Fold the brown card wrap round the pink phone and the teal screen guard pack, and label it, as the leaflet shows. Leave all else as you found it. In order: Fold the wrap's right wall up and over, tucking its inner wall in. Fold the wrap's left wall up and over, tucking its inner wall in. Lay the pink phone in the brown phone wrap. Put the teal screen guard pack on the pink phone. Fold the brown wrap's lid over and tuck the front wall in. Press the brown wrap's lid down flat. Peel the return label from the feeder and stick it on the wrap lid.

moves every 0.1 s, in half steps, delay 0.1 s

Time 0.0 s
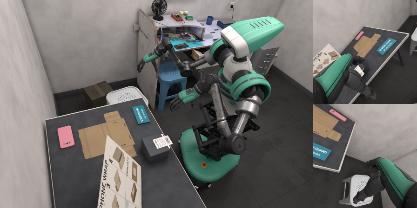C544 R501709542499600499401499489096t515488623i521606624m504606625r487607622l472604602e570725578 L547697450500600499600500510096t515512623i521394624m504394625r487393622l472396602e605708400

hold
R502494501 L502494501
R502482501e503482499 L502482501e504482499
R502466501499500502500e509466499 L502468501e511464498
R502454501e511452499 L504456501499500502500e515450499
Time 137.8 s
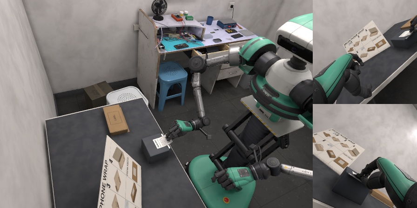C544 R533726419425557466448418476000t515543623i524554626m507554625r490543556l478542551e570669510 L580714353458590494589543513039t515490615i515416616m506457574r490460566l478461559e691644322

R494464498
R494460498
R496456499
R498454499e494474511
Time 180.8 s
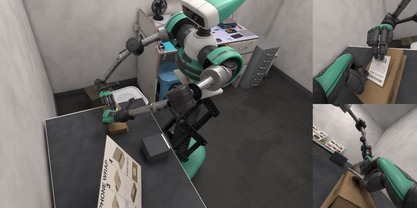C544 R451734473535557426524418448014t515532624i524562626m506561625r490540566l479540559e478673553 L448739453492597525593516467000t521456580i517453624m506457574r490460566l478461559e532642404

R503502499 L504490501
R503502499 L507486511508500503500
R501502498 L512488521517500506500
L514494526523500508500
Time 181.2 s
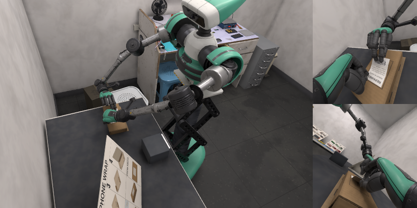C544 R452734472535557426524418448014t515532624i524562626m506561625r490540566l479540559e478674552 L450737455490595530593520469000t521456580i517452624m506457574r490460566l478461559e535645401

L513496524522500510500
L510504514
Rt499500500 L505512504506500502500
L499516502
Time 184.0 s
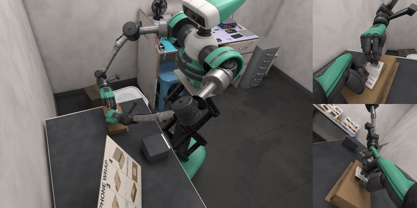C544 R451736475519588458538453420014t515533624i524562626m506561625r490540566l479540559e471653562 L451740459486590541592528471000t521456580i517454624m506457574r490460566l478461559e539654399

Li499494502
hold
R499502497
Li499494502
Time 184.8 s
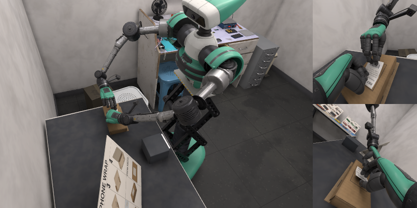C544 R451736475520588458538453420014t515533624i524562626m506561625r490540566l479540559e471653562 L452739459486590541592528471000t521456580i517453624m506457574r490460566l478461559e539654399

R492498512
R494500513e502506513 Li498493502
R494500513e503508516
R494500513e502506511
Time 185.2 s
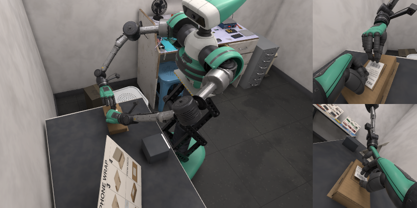C544 R450735477519588458538453420014t515533624i524562626m506561625r490540566l479540559e472654564 L452739459486590541592528471000t521456580i517453624m506457574r490460566l478461559e539654399

Re502502507
hold
hold
hold
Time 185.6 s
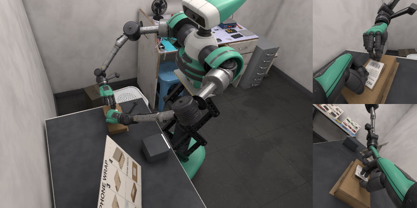C544 R450735478519588457538453420014t515533624i524562626m506561625r490540566l479540559e472654565 L452739459486590541592528471000t521456580i517452624m506457574r490460566l478461559e539654399

hold
R490480524495500496500
R479456550489500494500 L501510498
R473442565484500492500 L500498500494498498500
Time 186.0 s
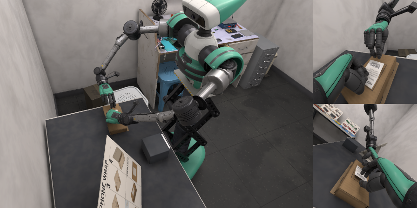C544 R448730483521586454537450422014t515533624i524562626m506561625r490540566l479540559e472652570 L452739459486590541592527471000t521456580i517452625m506457574r490460566l478461559e539654399

R475440567479500488500 L499486504491498497500
R474434569477500488500 L492482516487500494500i500499500
R476434568479498488500 L489486526486502493500i501504499
R485458543486498493500 L495500521489500496500i501505499
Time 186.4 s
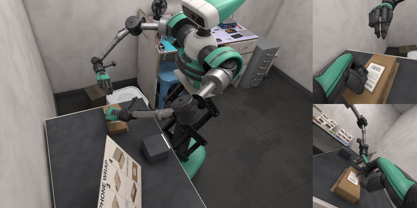C544 R443716497527576441533435431014t515533624i524562626m506561625r490540566l479540559e475651580 L450737462489594533593521469000t521456580i517448626m506457574r490460566l478461559e536650400

R495486515 L499512508i501504499
L501518498
L499514497
R500500500 L500498500
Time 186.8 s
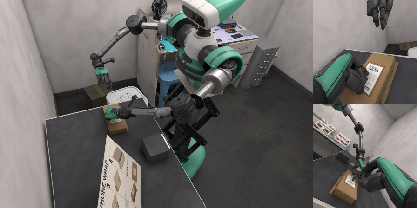C544 R442714499528574439532433433014t515533624i524562626m506561625r490540566l479540559e475651581 L450739463489595531593521469000t521456580i518452625m506457574r490460566l478461559e536653401

L501486503498500499500
L493482519492500497500
L488488530487500495500e471476524
L492500525491502497500e473484524
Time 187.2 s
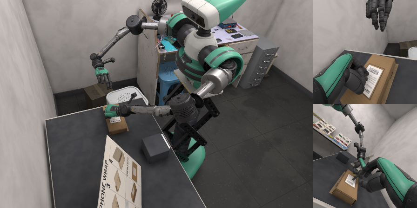C544 R442714499528574439532433433014t515533624i524562626m506561625r490540566l479540559e475651581 L449737466491596526593517468000t521456580i518452625m506457574r490460566l478461559e534650403

L497512509e490502511
L500518500e501514503
L501514498
L501498498
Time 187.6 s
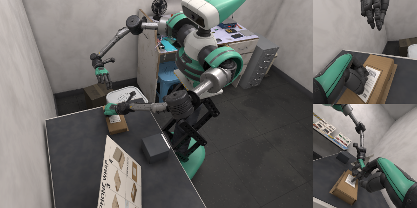C544 R442714499528574439532433433014t515533624i524562626m506561625r490540566l479540559e475651581 L449739467491597525593517467000t521456580i518453624m506457574r490460566l478461559e532652405

L501486503498500499500
L494482517494500498500
L490488530491500497500
L492502523493500495500
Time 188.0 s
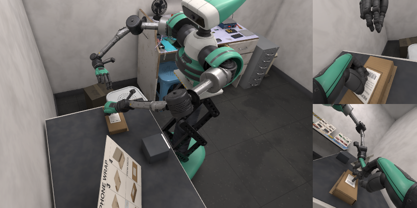C544 R442714499528574439532433433014t515533624i524562626m506561625r490540566l479540559e475651581 L448737470493598521593514467000t521456580i518452625m506457574r490460566l478461559e530649407

L497512508
L500516500
L501516498
L500500500
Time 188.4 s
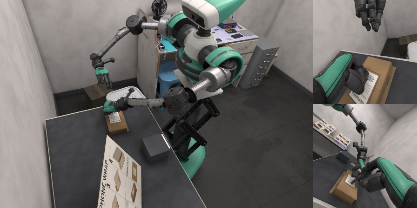C544 R442714499528574439532433433014t515533624i524562626m506561625r490540566l479540559e475651581 L447739471494598520593513467000t521456580i518453624m506457574r490460566l478461559e529650409

L499490497498500499500i499499500
L483490494496500499500
L470496490492500497500
L475502492e481486525
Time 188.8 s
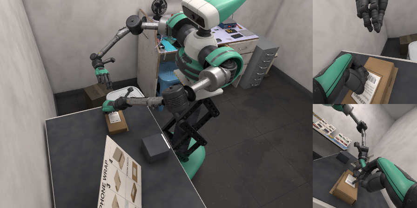C544 R442714499528574440532433433014t515533624i524562626m506561625r490540566l479540559e475651581 L444738470495598517594511466000t521456580i517452624m506457574r490460566l478461559e526646412

L489508496i500501500e495510509
L500514500
L500510500
L503500499i500499500
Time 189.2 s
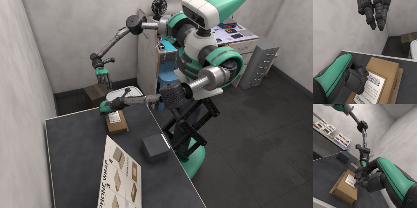C544 R442714499528574439532433433014t515533624i524562626m506561625r490540566l479540559e475651581 L442739470494598517594511466000t521456580i517454624m506457574r490460566l478461559e525647413

L506490500
L519488507i500498501
L533492514i500498501
L543496515
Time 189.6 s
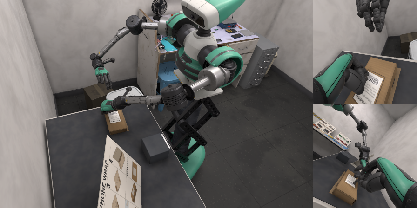C544 R442714499528574439532433433014t515533624i524562626m506561625r490540566l479540559e475651581 L446738471495599516594510466000t521456580i518453624m506457574r490460566l478461559e528649409

L542498514
L526504511
L509510505
L500514500
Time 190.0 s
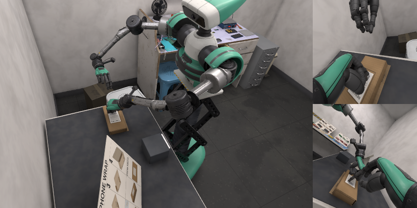C544 R442714499528574439532433433014t515533624i524562626m506561625r490540566l479540559e475651581 L452738473495599516594511467000t521456580i518452625m506457574r490460566l478461559e532653406

L500512500
L502498501
L503488497i499499500
L505486485e506482489
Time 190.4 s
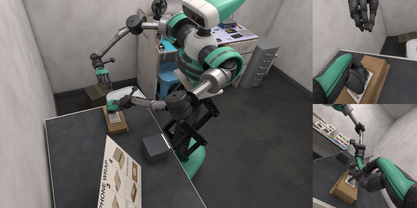C544 R442714499528574439532433433014t515533624i524562626m506561625r490540566l479540559e475651581 L452738473495599516594511466000t521456580i517453624m506457574r490460566l478461559e532652406

L510492470e513482481
L515498463e518486479
L514500467i500501500e517490481
L507504479i500500501e510496491
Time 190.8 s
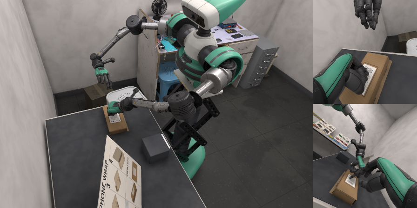C544 R442714499528574439532433433014t515533624i524562626m506561625r490540566l479540559e475651581 L454737466495598516594511466000t521456580i517452624m506457574r490460566l478461559e535649402

L505512493e503506499
L500512500e499508502
L499510502e499508502
L500496500e500498500
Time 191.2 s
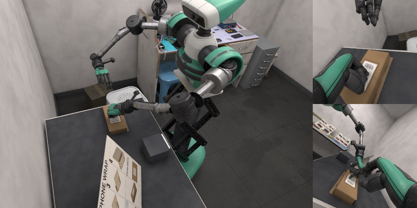C544 R442714499528574439532433433014t515533624i524562626m506561625r490540566l479540559e475651581 L455739465495599516594511466000t521456580i518454624m506457574r490460566l478461559e535651402

L500488500e498488499
L483488494e489480507
L466496488e473476522
L457500483
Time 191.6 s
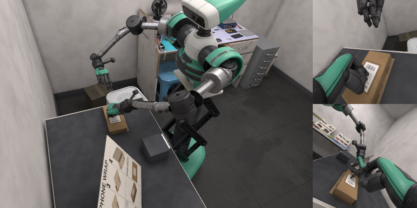C544 R442714499528574440532433433014t515533624i524562626m506561625r490540566l479540559e475651581 L451738464495599516594510466000t521456580i517453624m506457574r490460566l478461559e532647404

L458500486
L474504491e485494518
L491508495
L501514496
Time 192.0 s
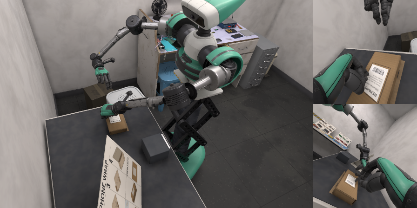C544 R442714499528574439532433433014t515533624i524562626m506561625r490540566l479540559e475651581 L445739462495599516594510466000t521456580i517453624m506457574r490460566l478461559e528645408

L501510498
L501500498
L503490499e508502490
L500488500i499498501e507500492
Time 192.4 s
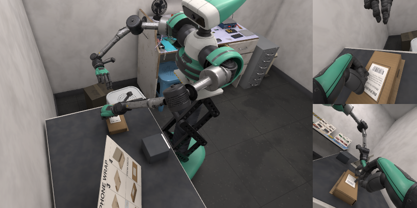C544 R442714499528574439532433433014t515533624i524562626m506561625r490540566l479540559e475651581 L445738461495599516594511466000t521456580i517453624m506457574r490460566l478461559e529646408

Li500499500
hold
hold
hold
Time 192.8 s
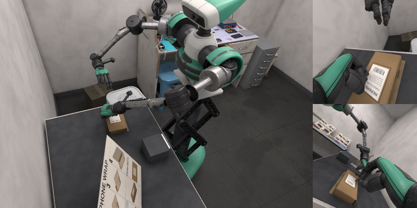C544 R442714499528574439532433433014t515533624i524562626m506561625r490540566l479540559e475651581 L445737462495599516594511466000t521456580i517452624m506457574r490460566l478461559e529645407

hold
L511478487
L524458472
L533448459e544470452
L539452454e554474449
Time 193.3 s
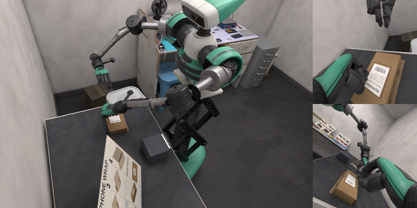C544 R442714499528574439532433433014t515533624i524562626m506561625r490540566l479540559e475651581 L449732458495599516594511466000t521456580i517452624m506457574r490460566l478461559e535641401

L540452450e557478452
L538456452500500500500e557480456
L525474471e536484474
L510492491
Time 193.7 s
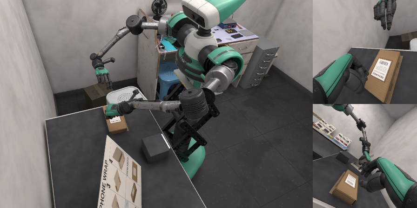C544 R442714499528574439532433433014t515533624i524562626m506561625r490540566l479540559e475651581 L457722447494599516594511467000t521456580i517452624m506457574r490460566l478461559e545637392

hold
hold
hold
hold
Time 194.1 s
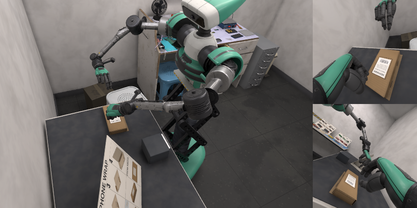C544 R442714499528574439532433433014t515533624i524562626m506561625r490540566l479540559e475651581 L457722447495599516594511467000t521456580i517452624m506457574r490460566l478461559e545637392

L501500498
L501500498
L501498498
hold
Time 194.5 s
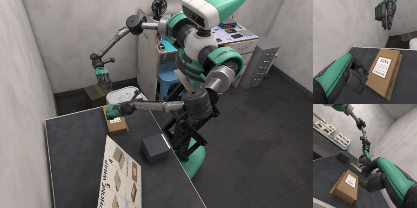C544 R442714499528574439532433433014t515533624i524562626m506561625r490540566l479540559e475651581 L457722447495599516594511467000t521456580i517452624m506457574r490460566l478461559e546637392

hold
hold
hold
L500500500
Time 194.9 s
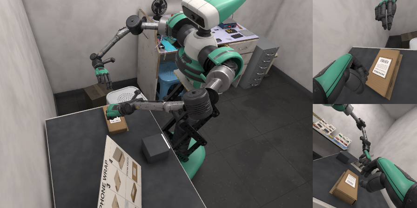C544 R442714499528574439532433433014t515533624i524562626m506561625r490540566l479540559e475651581 L457722446495599516594511467000t521456580i517452624m506457574r490460566l478461559e546637392

hold
hold
hold
hold
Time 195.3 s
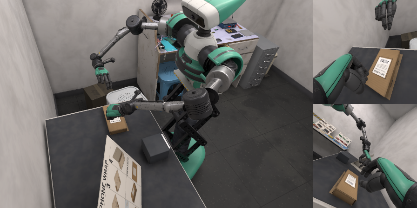C544 R442714499528574439532433433014t515533624i524562626m506561625r490540566l479540559e475651581 L457722446495599516594511467000t521456580i517452624m506457574r490460566l478461559e546637392

done
